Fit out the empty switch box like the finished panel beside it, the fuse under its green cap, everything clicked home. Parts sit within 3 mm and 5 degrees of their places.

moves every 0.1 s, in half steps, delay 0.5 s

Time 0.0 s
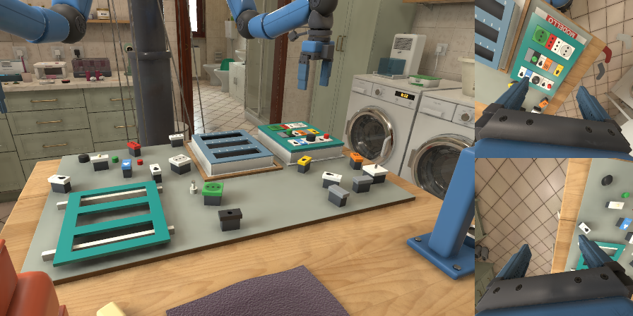C524 R370544393500600500578500563094e385502469 L559543482500600500578500563094e511500544

hold
B501500500
B505501500
B510503499
B514504498
B518505498
B523505498
B526506498
B528507497
B530508497
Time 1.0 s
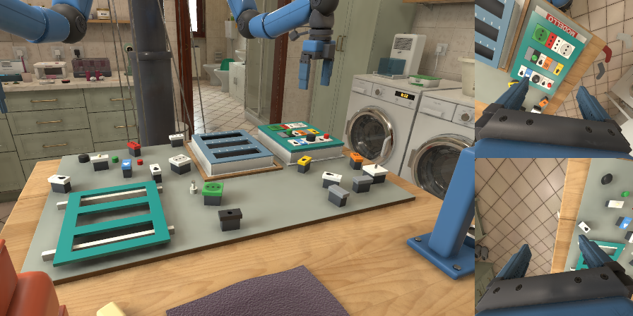C524 R371543392500600500578500563094e387502468 L560543481500600500578500563094e513500543

B532508497
B533508497
B533508497
B532508497
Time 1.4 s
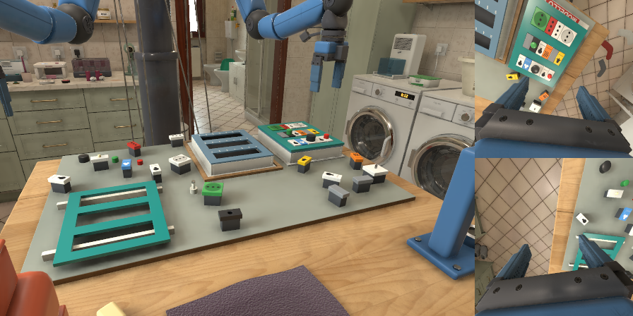C524 R378543386500600500578500562094e394502462 L568543474500600500578500562094e521500536

B531508497
L498498501 B529507497
B526507497
B523506498
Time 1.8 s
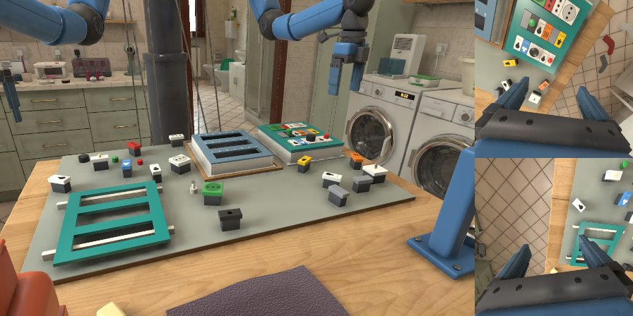C524 R388543378500600500579500561094e405502454 L579543464500600500579500561094e532500526

B519505498
B515504499
B511503499
B507501499
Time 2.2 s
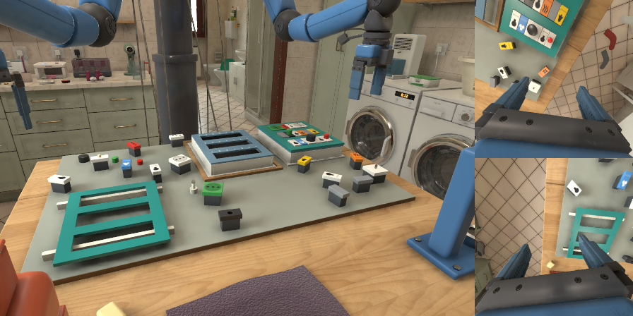C524 R398544369500600500579500561094e415502445 L589543453500600500580500561094e543500517

hold
R497498502
hold
hold
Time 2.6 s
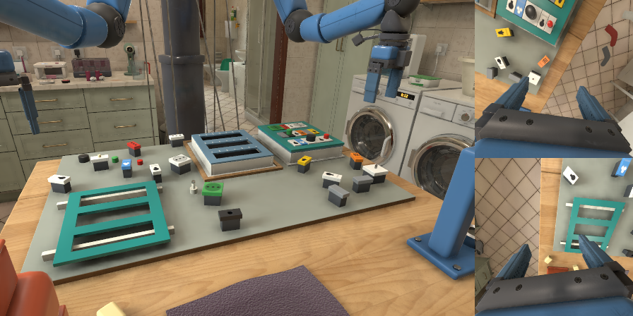C524 R404544364500600500580500560094e422502440 L596544447500600500580500560094e550500511

hold
hold
hold
hold
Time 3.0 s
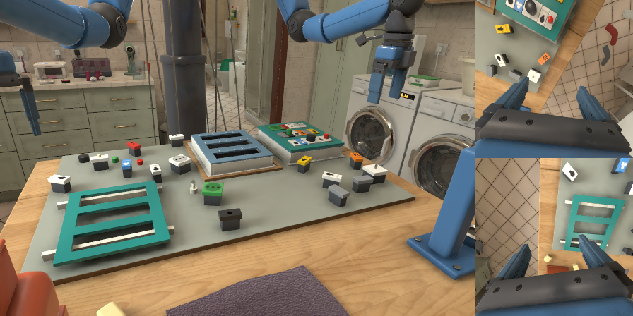C524 R405544363500600500580500560094e423502438 L597543445500600500580500560094e552500509

hold
R515504504500502500464
R536512505
R566522506500504500500
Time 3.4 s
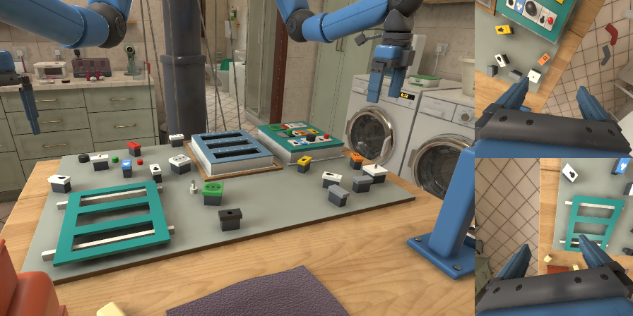C524 R405543363500600500580500560094e423502439 L597543446500600500580500560094e551500509

R594530510500508500500
R610536511500510500500
R614538513500512500500
R614538513499514498500
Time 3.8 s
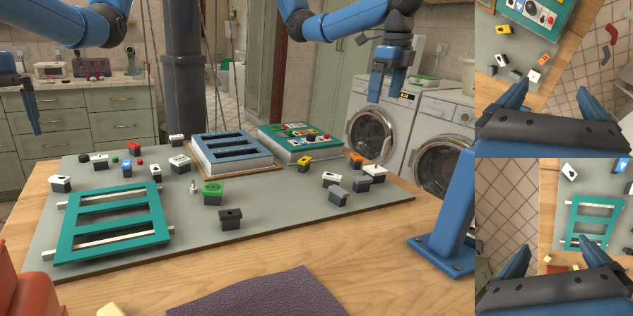C524 R406544363500600500580500560094e423502439 L597543445500600500580500560094e552500509

R614538513499516498500
R616538511500520500500
R617538513500520500500
R616538511499520498500
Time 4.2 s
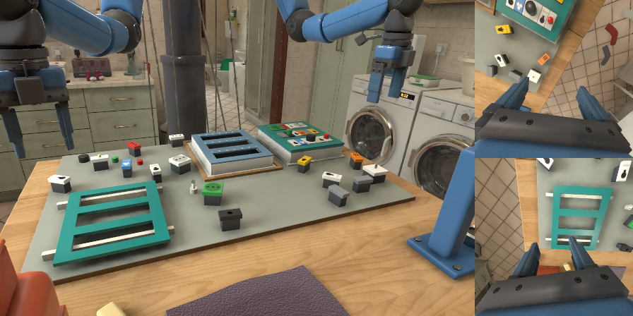C524 R425550365500600500583500555058e431506443 L597543445500600500580500560094e551500509

R616536511499518498500
R616534511500516497500
R616532511500514497500
R610534511500510500500
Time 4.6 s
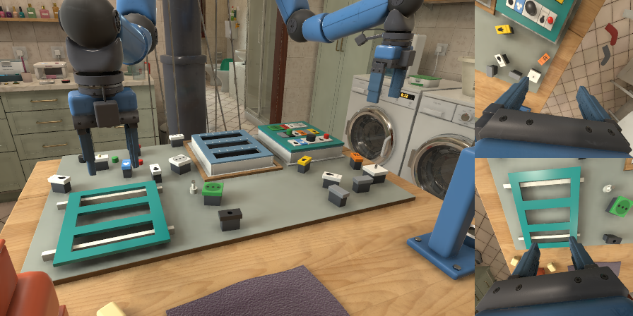C524 R451559367499600500590501544058e440507446 L597543446500600500580500560094e551500509

R597536510500508500500
R560534507
R524532502499502498500
R504520499
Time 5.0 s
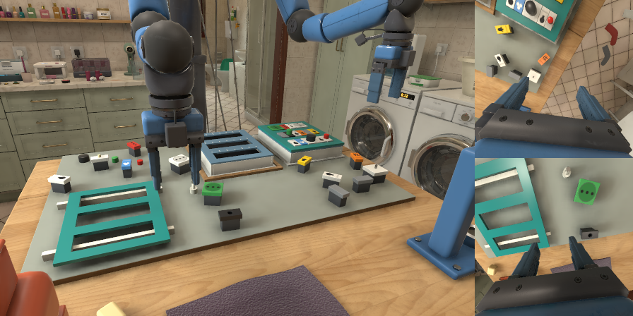C524 R477568370500600500595500531058e450505445 L597543445500600500580500560094e551500509

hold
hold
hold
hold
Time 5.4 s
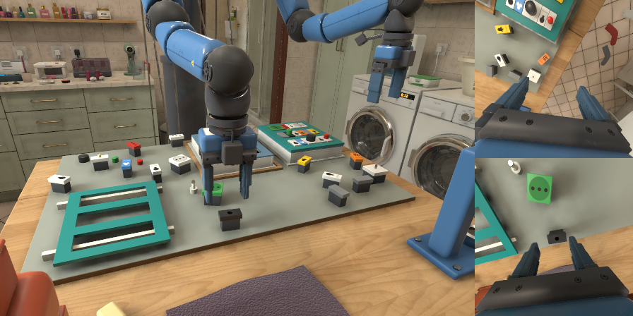C524 R497576372499600500597501525058e460500440 L597543445500600500580500560094e551500509

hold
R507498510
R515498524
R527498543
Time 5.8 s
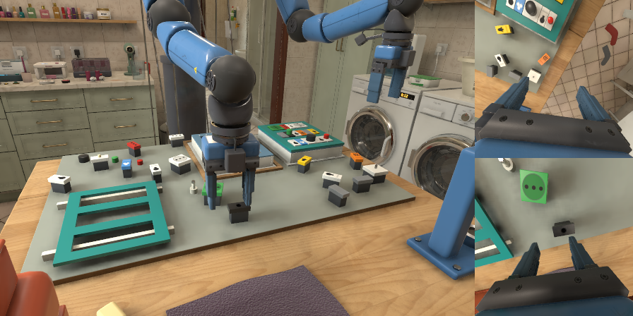C524 R498578372500600500597500525058e461499440 L597543445500600500580500560094e551500509

R537498553500498500500
R531500545
R519502528
R510502513502500499500
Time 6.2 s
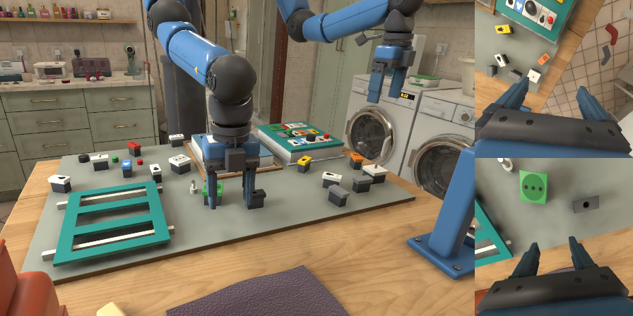C524 R499578372500600500597500525058e461499440 L597543445500600500580500560094e552500509

R502500503
hold
hold
R506498508
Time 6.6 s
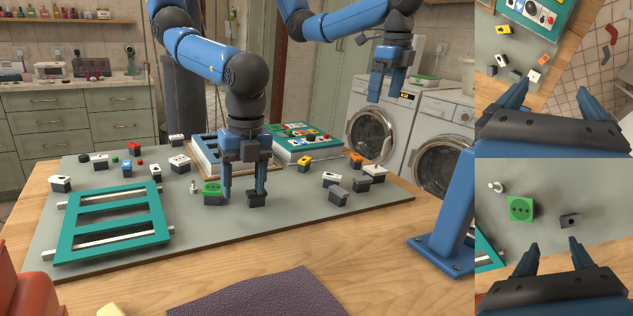C524 R505578382500600500597500526058e462503447 L597543446500600500580500560094e551500509

R513498518500498500500
R520498530
R523498538500498500500
R519500533500498500500
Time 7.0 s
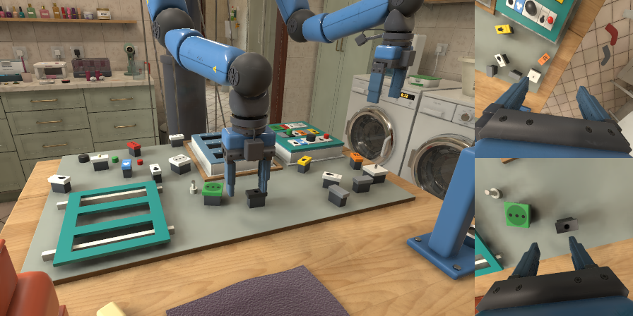C524 R506578384500600500597500525058e462504448 L597543445500600500580500560094e552500509

R513502520500498500500
R507502510
hold
hold
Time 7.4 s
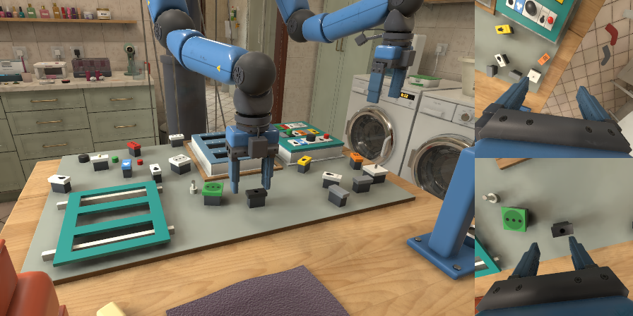C524 R509578387500600500596500526058e462505450 L597543446500600500580500560094e551500509

hold
R497512500
R497524500500498500500
R500528500
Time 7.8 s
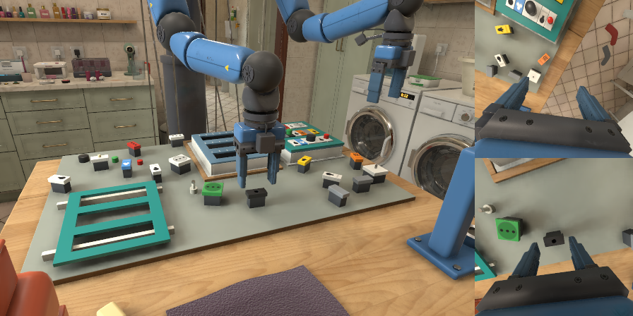C524 R512578392500600500596500528058e463506453 L597543446500600500580500560094e552500509

R502524499499500498473
R500514500
hold
hold
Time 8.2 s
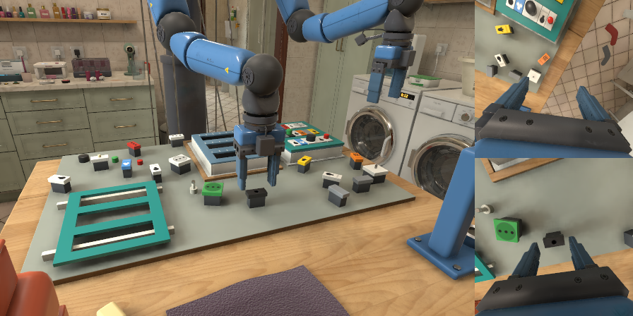C524 R512580392500600500596500528058e463506453 L597543446500600500580500560094e551500509

hold
hold
R500500500
hold
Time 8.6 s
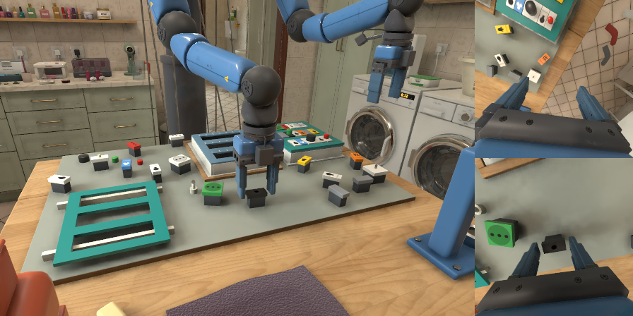C524 R512585392501600500596499528058e463505452 L597543445500600500580500560094e551500509

hold
hold
R500496500
R500484500
R500466503
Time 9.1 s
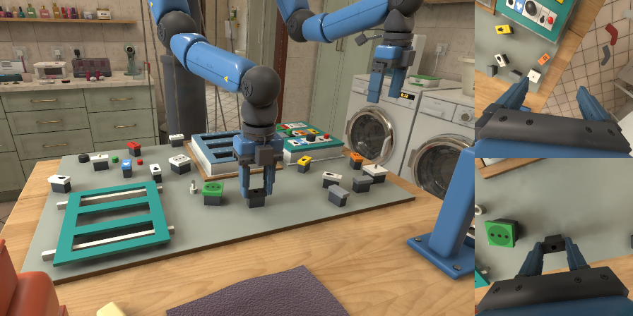C524 R512585392501600500596499528043e463505452 L597543446500600500580500560094e551500509

R497438510501498502500
R491420522501494502500
R478434554500478500500
R464460589500460500500
R455482608501438502500
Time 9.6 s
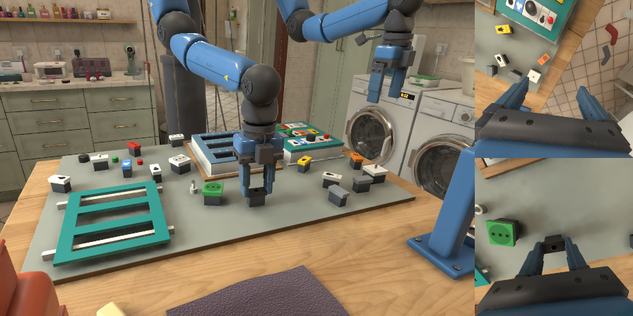C524 R512583392501600500596499528043e463505453 L597543445500600500580500560094e551500509

R455494613501420502500
R456500612501410502500
R455502611501408502500
R455504611503408500500
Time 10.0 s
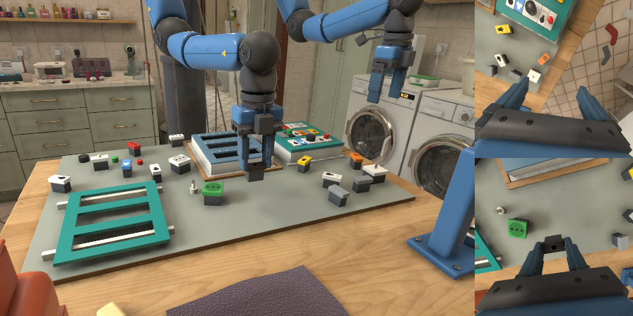C524 R510569398501600500593500536043e458510459 L597543445500600500580500560094e552500509

R457504609503410500500
R459506605500414500500
R462510593500422500500
R475518561502442499500
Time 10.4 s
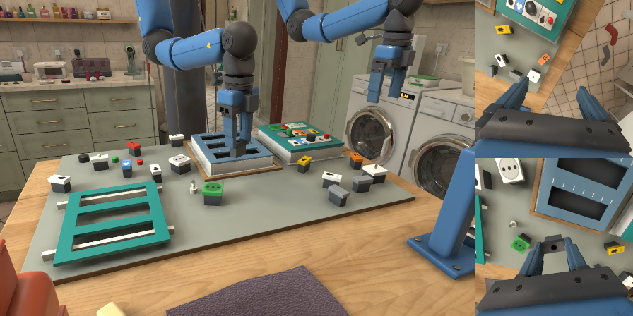C524 R501566422500600499560500580043e444516478 L597543446500600500580500560094e552500509

R489522528503464500500
R497516510501484502500
hold
R500500500500500500500
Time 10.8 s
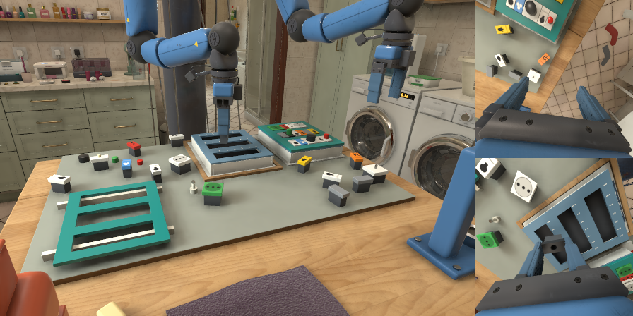C524 R491567446500600500495500600043e427517493 L597543445500600500580500560094e552500509

hold
R500500500
R500502500
R502506499
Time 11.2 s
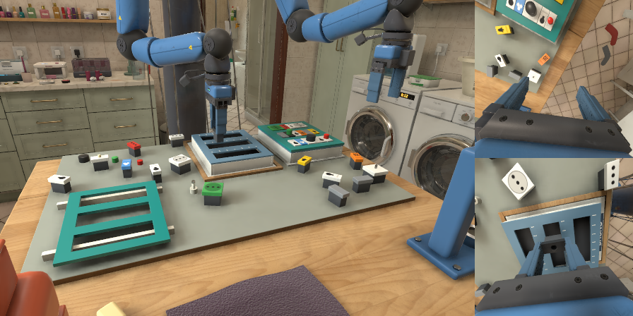C524 R488571455500600500465500594043e420516497 L597543446500600500580500560094e551500509

R502518499
R500532500
R498538501
R500538500
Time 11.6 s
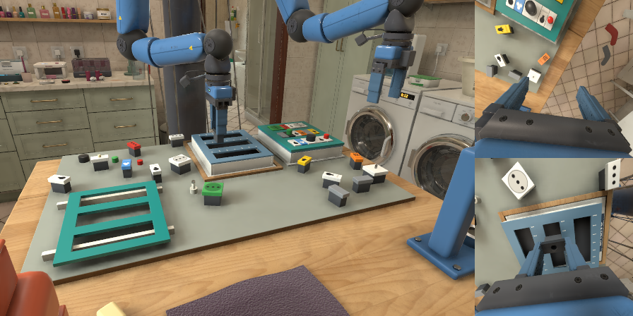C524 R488571455500600500465499594043e420516497 L597543446500600500580500560094e552500509

R500532500
R498528501
R498532501
R498532501
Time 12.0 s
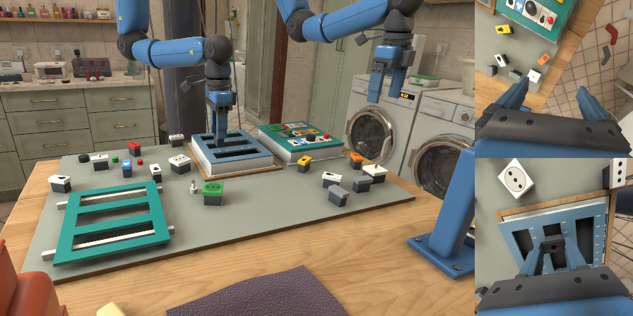C524 R488575454500600501465499594043e420516497 L597543445500600500580500560094e551500509

R498530501
hold
hold
R498514501
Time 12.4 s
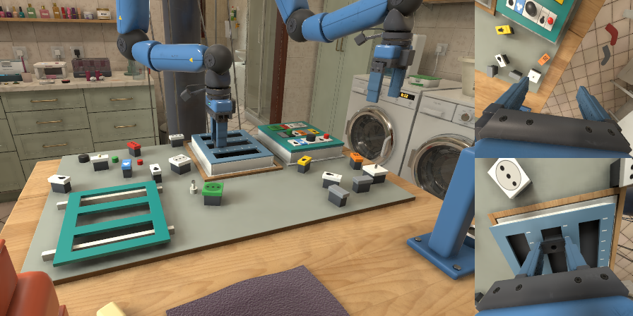C524 R488580454500600500465500594043e421516496 L597543446500600500580500560094e551500509

R498502501501500502515
R501498502
hold
hold
R498498501
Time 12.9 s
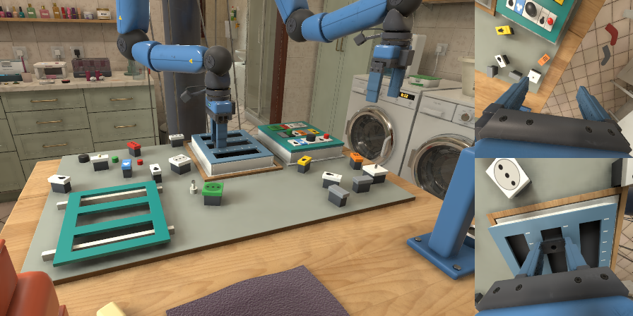C524 R488581454500600500465500594043e421516496 L597543446500600500580500560094e551500509

hold
hold
R500492500
R500480500
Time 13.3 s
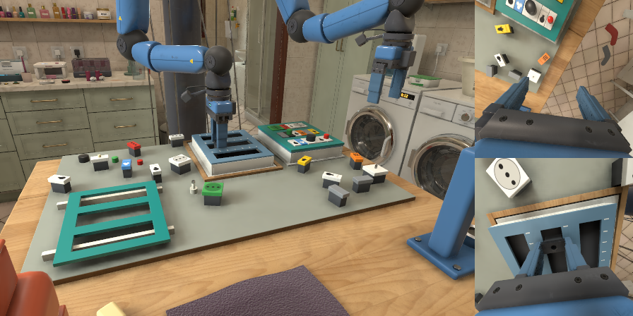C524 R488581454500600500465500594043e420516497 L597543445500600500580500560094e552501509

R498464501
R498456501
R500462500
R500474500
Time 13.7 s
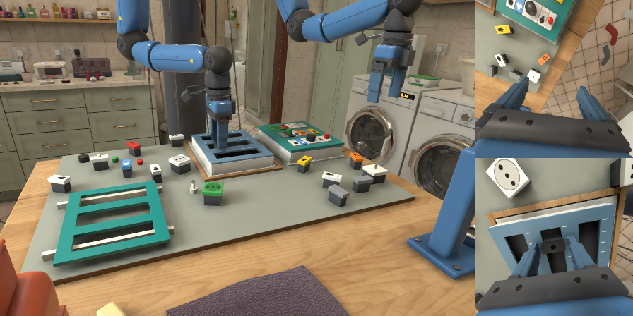C524 R488580455500600500465500594058e420516497 L597543446500600500580500560094e552500509

R500488500
hold
hold
R500500500 B500501497
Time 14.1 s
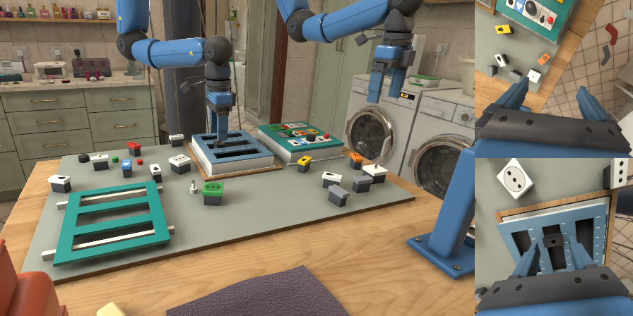C524 R488573455500600500465500594058e420516497 L597543446500600500580500560094e552500509

B500502486
B500504471
B500506458
B501508447
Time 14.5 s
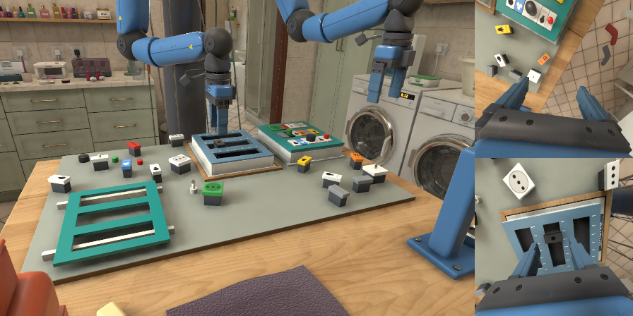C524 R488570454500600500465500594058e420516497 L597543446500600500580500560094e551500509

B501510438
B501511432
B501511430
B501510431
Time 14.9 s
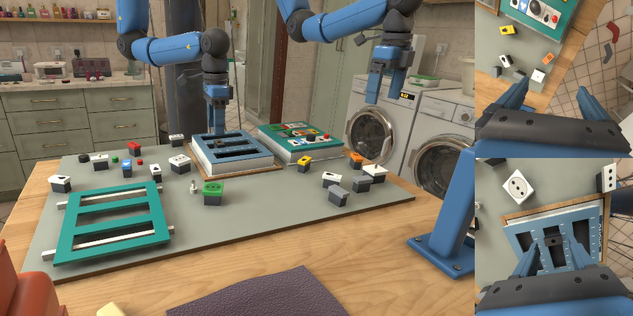C524 R485570454500600500469500595058e419516499 L594543440500600500583500556094e551500506

B500509435
B500508443
B501507454
B501505466
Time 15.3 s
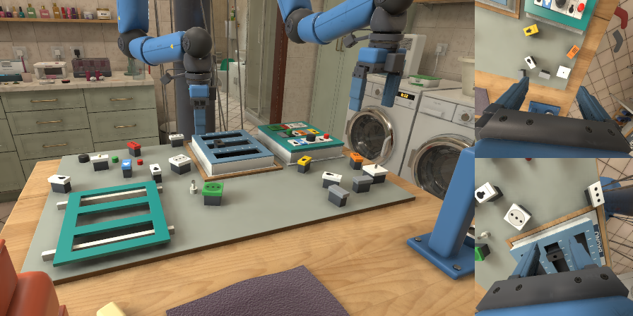C524 R473570454500600500487500599058e417516510 L577543420500600500592500540094e548500493

B500503480
hold
hold
hold
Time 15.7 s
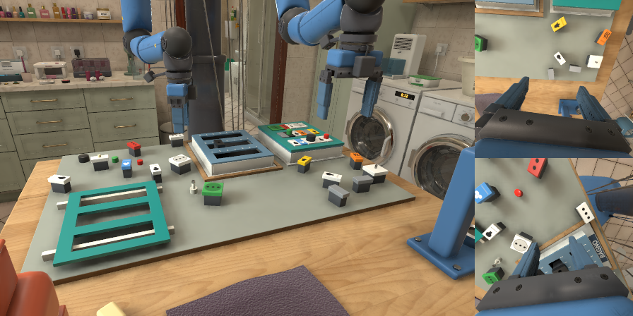C524 R460570457500600500507500600058e416516523 L555543403500600500598500521094e541500480

hold
hold
hold
hold
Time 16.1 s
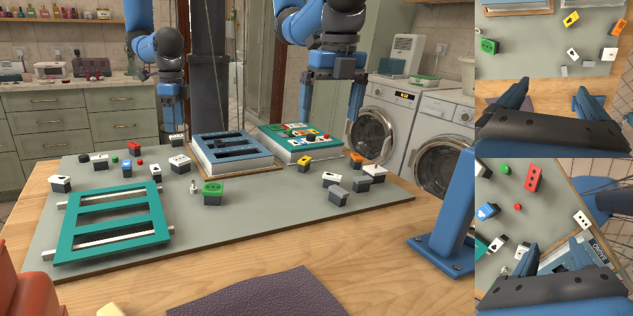C524 R456570458500600500514500599058e417516527 L547543397500600500599500514094e538500475

R498500511500514500500 L505504514500494500500
R496502528500534500500 L511510532500486500500
R491506549500560500500 L520520557500476500500
R489510566500584500500 L528530581500464500500
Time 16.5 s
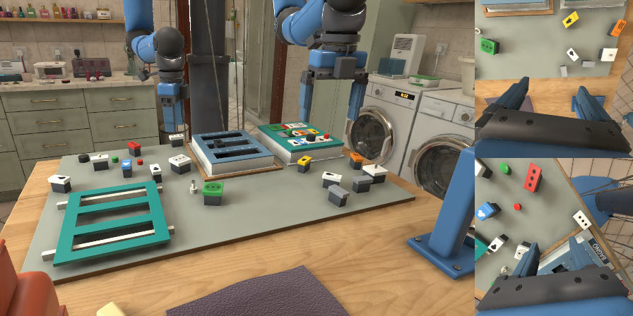C524 R456570458500600500514500599058e417516527 L547543398500600500599500514094e538500475

R487520570499592498500 L533536598500450500500
R489530563499590498500 L536536603500442500500
R493530540500570500500 L536538603500438500500
R496526515500544500500 L535540601500436500500
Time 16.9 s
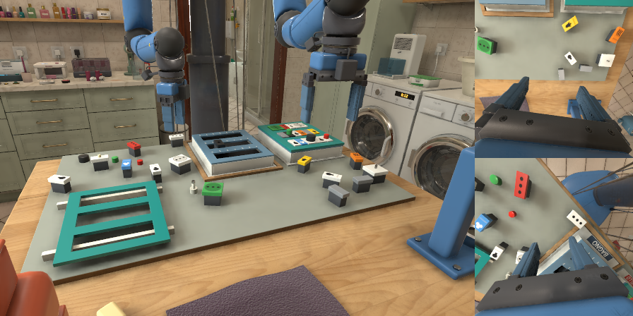C524 R455571462500600501532500595058e415515529 L549545402500600500598500522094e538502478

R500516503500522500500 L537540600502436499500
L538538601503438500500
L536536603500438500500
L536532605500440500500
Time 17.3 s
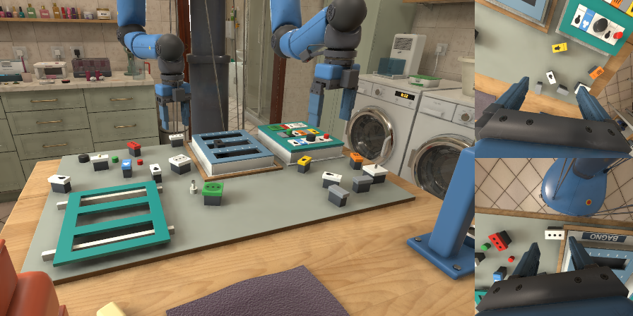C524 R453576476500600500584500555058e406511539 L557553424500600500582500558094e539512497

L535524601502448499500
L531518589502458499500
L523512565502472499500
L514506539502484499500
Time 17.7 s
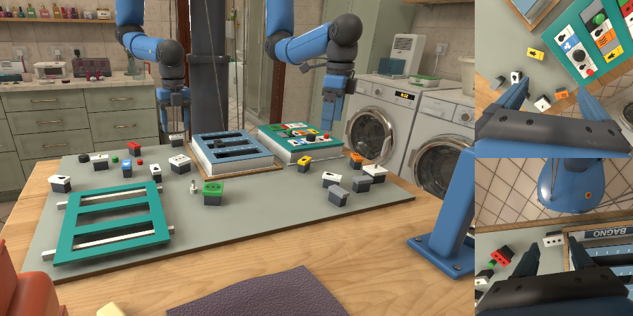C524 R453579477500600500591500542058e404511540 L565562446500600500544500590094e536517517

L508502517502492499500
hold
hold
hold
